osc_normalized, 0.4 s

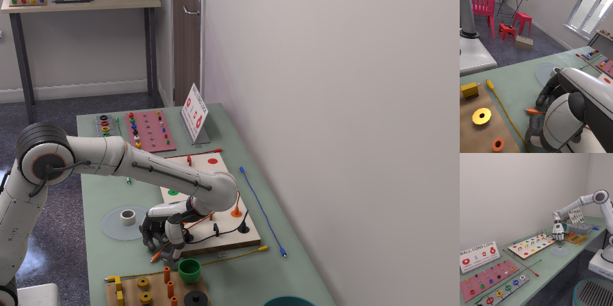R 450 143 10, -21 -12 -97, -51 86 0, 11, tips 24 43 154, 25 90 156, 9 62 105, -14 58 95, -31 56 84. Base. Camera 309 -915 1002, 25 81 -53, 96 -27 4

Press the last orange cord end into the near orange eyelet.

[-0.009, 0.000, -0.063, 0.000, 0.000, 0.000, 0.83, 0.000, 0.000, 0.000, 0.000, 0.000, 0.000, 0.000, 0.000, 0.000, 0.000, 0.000, 0.000, -0.001, -0.001, 0.009, 0.000, 0.000, 0.000]
